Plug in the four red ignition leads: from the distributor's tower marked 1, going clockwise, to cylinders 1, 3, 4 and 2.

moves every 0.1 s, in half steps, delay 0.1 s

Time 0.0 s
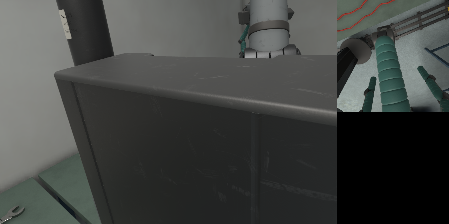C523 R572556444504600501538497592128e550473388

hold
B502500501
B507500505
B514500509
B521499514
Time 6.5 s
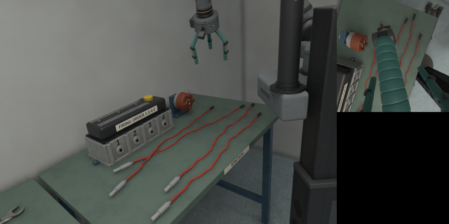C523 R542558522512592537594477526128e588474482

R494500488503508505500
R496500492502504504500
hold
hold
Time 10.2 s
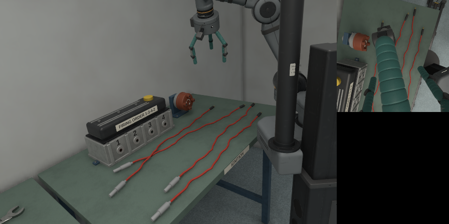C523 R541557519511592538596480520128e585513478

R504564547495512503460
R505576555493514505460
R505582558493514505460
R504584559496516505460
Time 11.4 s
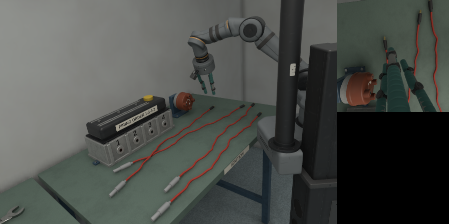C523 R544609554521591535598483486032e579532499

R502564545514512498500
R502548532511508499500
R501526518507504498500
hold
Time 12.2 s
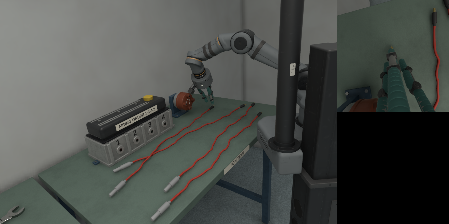C523 R545624565527586542595482475029e572542504

R500544510492502494500
R502540510494502495500
R506530505497500497500
R505520504
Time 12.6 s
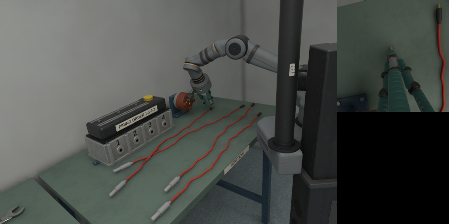C523 R545633566532587537594477475024e568548508

hold
hold
hold
hold
R500502500500500500475
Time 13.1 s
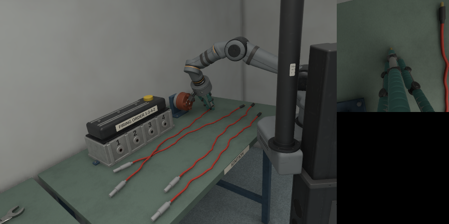C523 R546635567532587537594476475024e568550509

hold
R499500502
hold
hold
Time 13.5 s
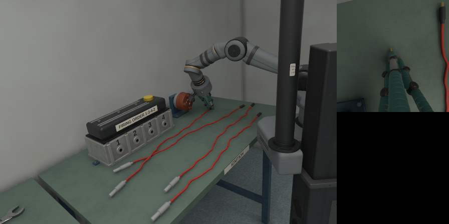C523 R545635567532587537594476475017e568550509

hold
hold
hold
hold
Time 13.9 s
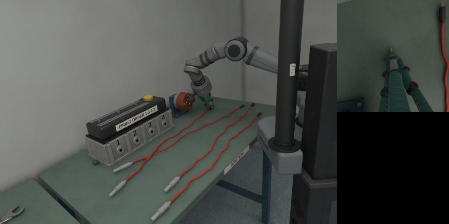C523 R545635567532587537594476475016e568550509

hold
R500488500499490502500
R500474497496480502500
R501468496495472503500
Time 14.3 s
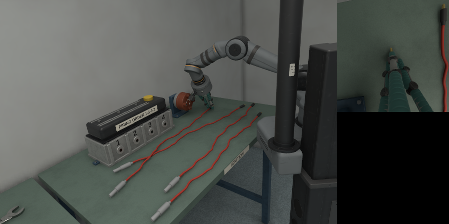C523 R545634567529588538595477481016e569549508

R500472497493466505500
R497476497492464504500
R497476497492464504500
R497476495493462502500
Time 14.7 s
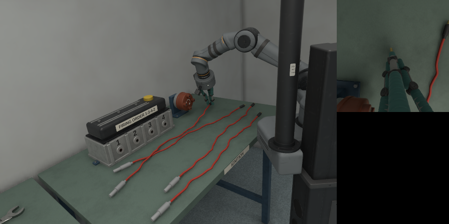C523 R545628566517590540598479507016e577541506

R498476493494462501500
R496476492496462502500
R495478491496464502500
R494480488497464500500
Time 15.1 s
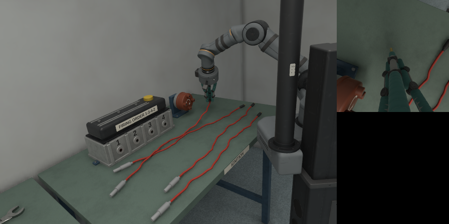C523 R544622565504592539592481535016e585535503

R493482484498462499500
R492484481500462500500
R492484481502462501500
R492486478502462501500
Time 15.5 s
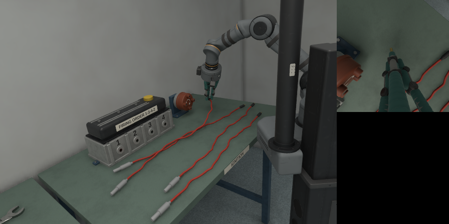C523 R542618561493592539578481560016e591530500

R492490478504462501500
R490492477506462502500
R490494477506464502500
R492494475505464504500
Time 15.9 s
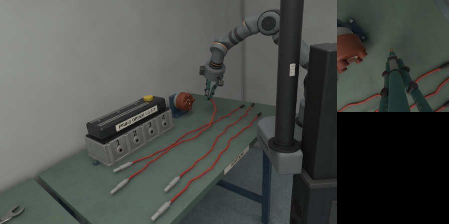C523 R540616556480590538557479579016e598526496

R490494477506462505500
R492496475506462505500
R492496478506466505500
R496498486502480504500
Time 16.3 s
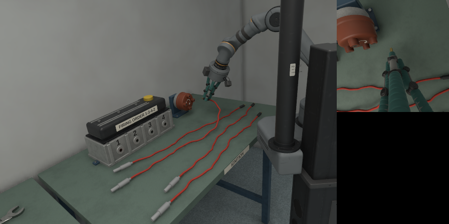C523 R538615550467587536534476591016e604524493

hold
R500500500500498500500
hold
hold
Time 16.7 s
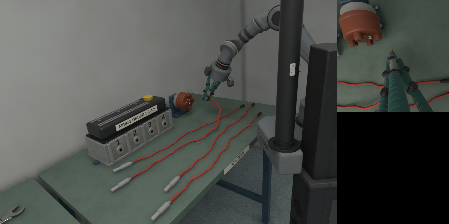C523 R538615549464587534528475593016e606523492

hold
hold
R483512489
R466524475498500499500
R454534468
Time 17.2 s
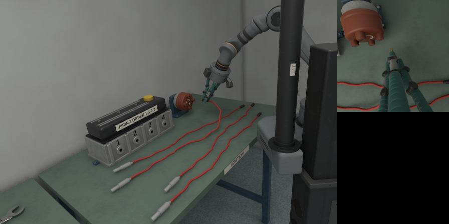C523 R536617548464587534528476593016e605523492

R451536466500500497500
R456530475500500497500
R463520488498500499500
R474510500
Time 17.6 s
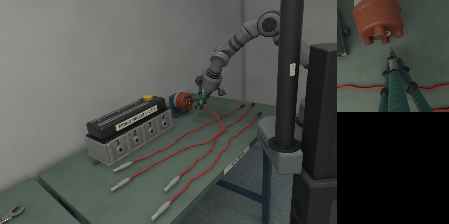C523 R526624542466588533528476593016e595527492

R482502509e491514508
R487500513
R487500513
R484498513502500501500
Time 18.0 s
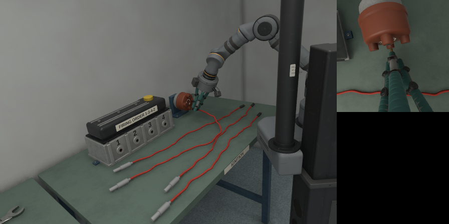C523 R522624544465588533528476593016e592530493

R483498515503500503500
R482498516
R481498518503498505500
R481498518
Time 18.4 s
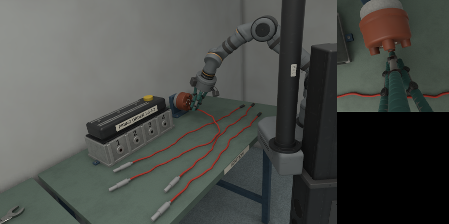C523 R520624545466588533528476593016e590531495

R483498515
hold
hold
R483496515505500504500
R481496518
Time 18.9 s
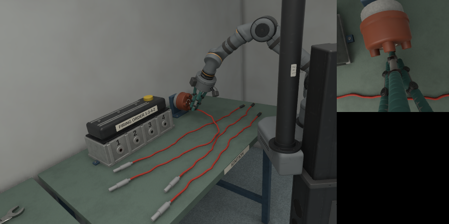C523 R520624546465588533528476593016e590531495

hold
hold
R486498512
R491498508503500503500
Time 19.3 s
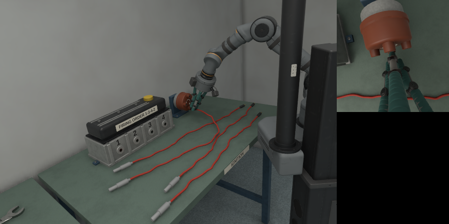C523 R520624546466588533528476593016e589532495

R497500503502498501500
R501500498500498500500
R503500497500500500500
hold
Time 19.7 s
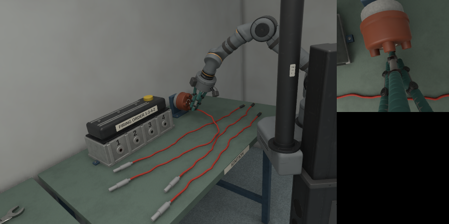C523 R520624546465588533528476593016e590531495

hold
R503500497498500499511
hold
hold
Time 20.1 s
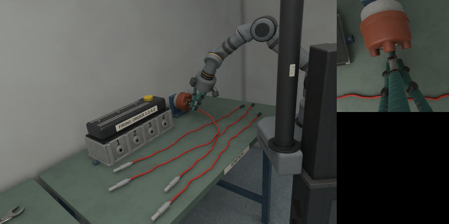C523 R520624546465588533528476593017e590531495

hold
R503498500
R508482493500506500503
R516464487498514499500
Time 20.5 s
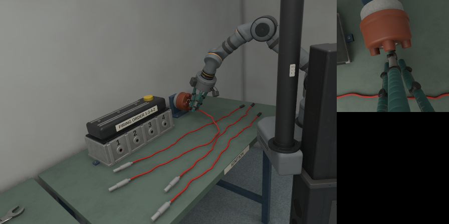C523 R520624545466588533528476593027e590531495

R523458488495524496500
R530464491494532495500
R537474499494536495500
R543482504494536495500
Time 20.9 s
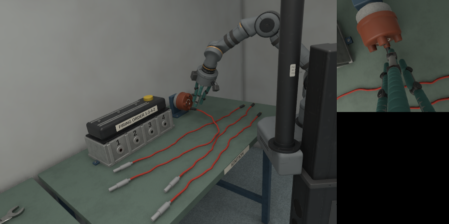C523 R525616543473589536543478588030e593527491

R548490510495536496500
R548498513495536496500
R550500514494538498500
R550500514496538499500
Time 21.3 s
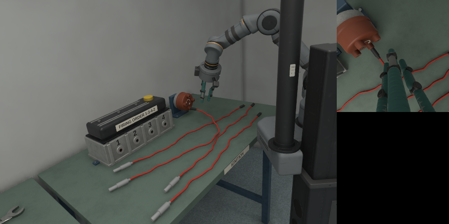C523 R535614544486591538565480574030e594525490

R551500516497536497500
R550500514497536497500
R547502515498538499500
R550504514500538500500
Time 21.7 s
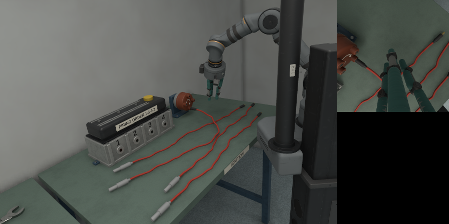C523 R546614548497593537583481553030e596525492

R550506514500536500500
R550506514501536498500
R548508513504538498500
R548510513504538498500
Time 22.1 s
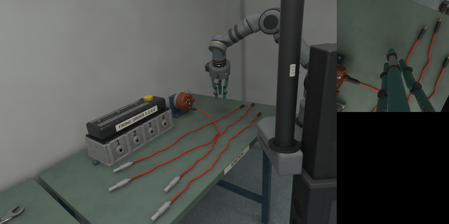C523 R558615551508593537594481527030e598525493

R548514510504536498500
R547516512504536498500e501516511
R547516512505536497500e498518512
R545516511507536495500e496520512
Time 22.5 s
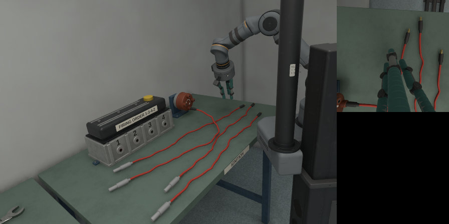C523 R568617553519591536598480499030e598527495

R542520511507536495500e490516515
R541522513505536494500e489516520
R540522511505534494500
R537520509505530494500
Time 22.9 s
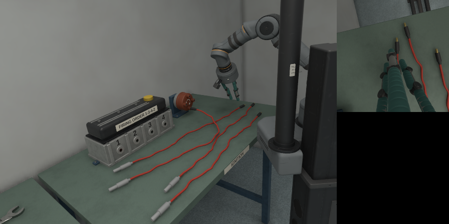C523 R578622556532589533593477471030e597531499

R522512505503518497500
R506504502501506498500
hold
R498500499
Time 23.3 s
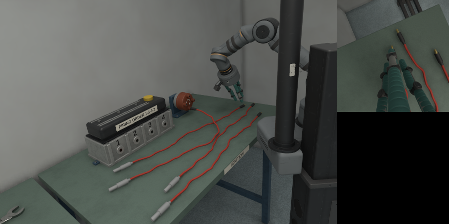C523 R583624557539587529587475457030e595534502

R500504500500500500495
R506520502
R510536503
R512542504
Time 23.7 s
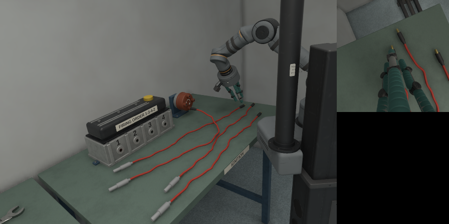C523 R583626557540587530587475457025e595535502

R509538505
R507530503
R505520504
hold
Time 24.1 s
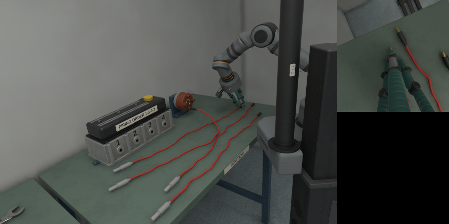C523 R586634558540587529587475457025e594539504

R500504503
hold
R500504503500500500490
R500504503500500500490
R500504503500500500490
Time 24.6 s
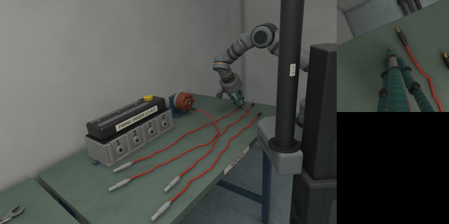C523 R586635558540587529587475457025e594539504

R500502503502500501477
hold
hold
hold
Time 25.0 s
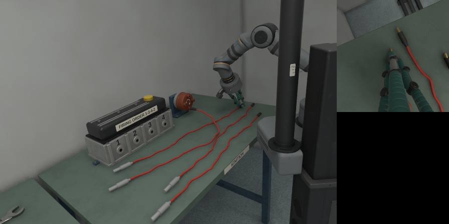C523 R586635559539587530587476457017e595539504

hold
hold
hold
R494486498499492502500
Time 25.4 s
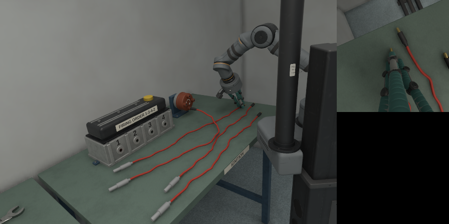C523 R586635559539587530587476456016e594539504

R488468498497482503500
R487458497495474503500
R487460497493468505500
R484462497493464505500
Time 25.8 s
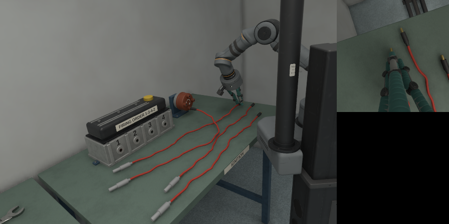C523 R584630558534588533592477468016e598535501

R481464495495464503500
R477466494495464503500
R472470493495464503500
R471474492495466503500
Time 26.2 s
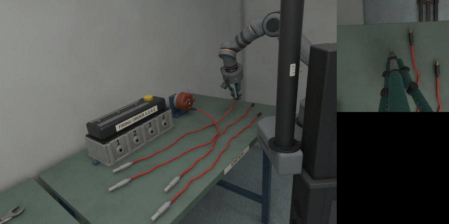C523 R580622557521591537598479496016e604528496

R466478491496464502500
R462482490497464500500
R460486489497464500500
R459488487497464500500
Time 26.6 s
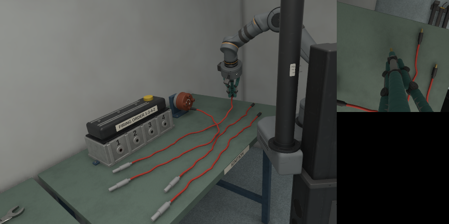C523 R572617555510592538595480523016e606524493

R459490487499464502500
R459492487499464502500
R460492489500464500500
R459494490503464500500
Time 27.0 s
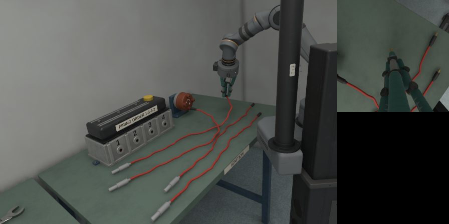C523 R563614553499592538585481549016e607522491

R458494489503464503500
R458494489503464503500
R459496490506464502500
R459498490506464502500
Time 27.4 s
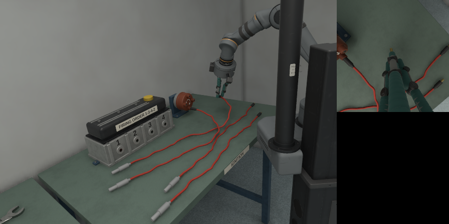C523 R554613550488591539569480570016e607521490

R459498490505464504500
R458498492505464504500
R458500495506464505500
R459502493506464505500
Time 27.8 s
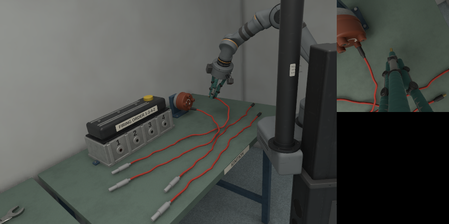C523 R545613549475589538547477585016e606521490

R464502494503468505500
R477500497502480504500
hold
hold
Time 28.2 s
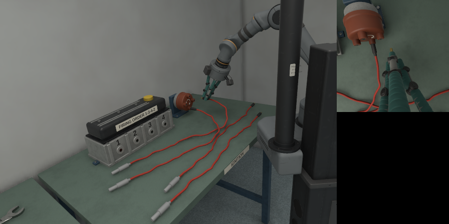C523 R537613548464587534528476593016e606522491

hold
hold
hold
R483502486
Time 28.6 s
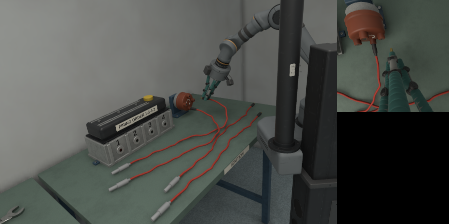C523 R537613547464587534528476593016e606522491

R461506471502500501500
R447510460
R441510455503500500500
R443510459e464518484
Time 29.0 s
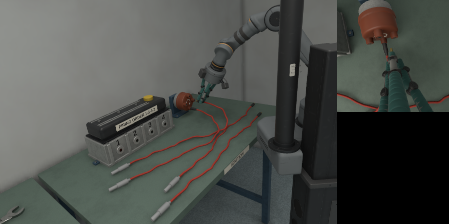C523 R528614541464587534528475593016e602523489

R449508467502500501500
R463504486
R473502501
R481502511499498502500
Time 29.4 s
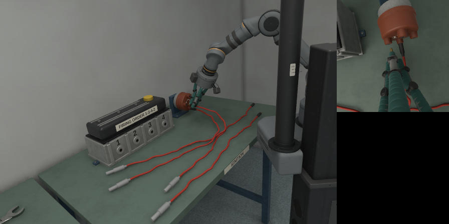C523 R518616536463586535528474592016e594526487

R484500513
R487498513502500501500
R487498513503500503500
R485498516
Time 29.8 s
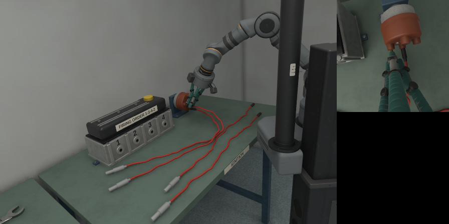C523 R515616538463586535528474593016e591527489

R482498516503500503500
R479496519505500504500
R475496521505500507500
R479496519
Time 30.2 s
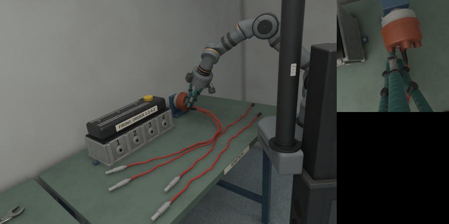C523 R514616539463586535528474592016e589528490

R481496518
R486496514505500504500
R491496508503500503500
R497498503502498501500
